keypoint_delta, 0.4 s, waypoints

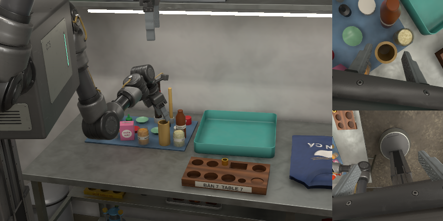R -50 347 1244, 0 100 0, -8 0 -100, 110. L -53 863 1806, 33 93 18, 47 0 -88, 57. Base. Camera 1004, -2 42 91, 100 5 0

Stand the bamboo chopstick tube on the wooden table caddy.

R500500499 L498548499499501500499501500 B500500500
